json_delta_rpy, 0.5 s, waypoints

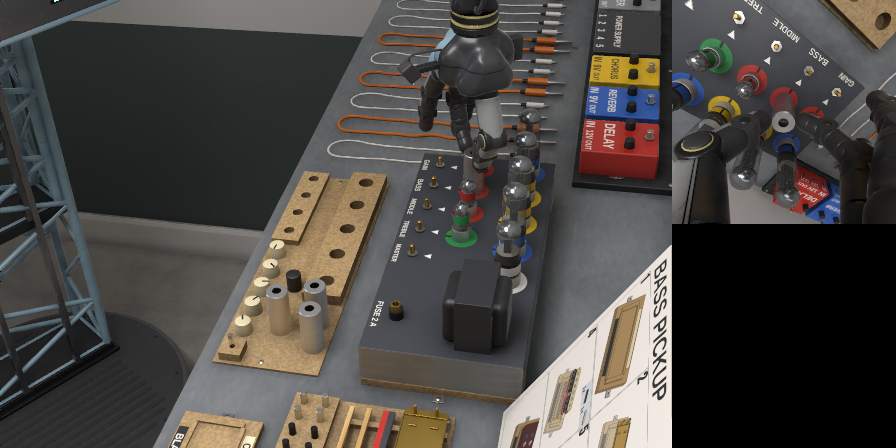R 741 399 122, 0 0 -100, -91 42 0, 26, tips 0 -26 175, 30 95 177, 0 23 177, -30 96 176. Camera 1508 -495 867, -62 52 -59, 68 73 -7

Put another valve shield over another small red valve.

{"arm": {"position": {"x": -7.5, "y": -81.9, "z": 19.1}, "rotation": {"roll": -0.3, "pitch": 0.3, "yaw": -1.2}, "grip": 0.22, "thumb": {"thumb_x": 0.0, "thumb_y": -3.3, "thumb_z": -0.3}, "index": {"index_x": 0.0, "index_y": 23.6, "index_z": -14.2}, "middle": {"middle_x": 0.0, "middle_y": 4.8, "middle_z": 0.6}, "ring": {"ring_x": 0.0, "ring_y": 21.4, "ring_z": -13.2}}}
